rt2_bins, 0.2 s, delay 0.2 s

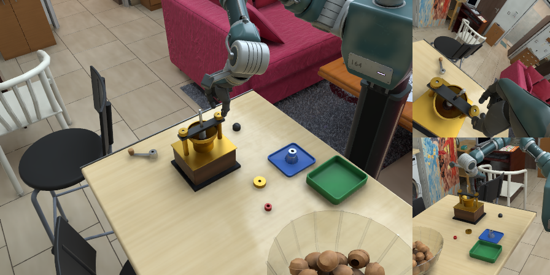R 511 -175 188, -1 -1 -100, -8 -100 1, 17, tips 15 24 124, 16 69 125, 6 43 74, -10 40 66, -21 39 60. Camera 1013 424 796, -45 -59 -67, -76 65 -7

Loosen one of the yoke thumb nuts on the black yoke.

0 128 128 124 128 128 128 206 128 128 128 128 128 128 128 128 128 128 128 128 128 128 128
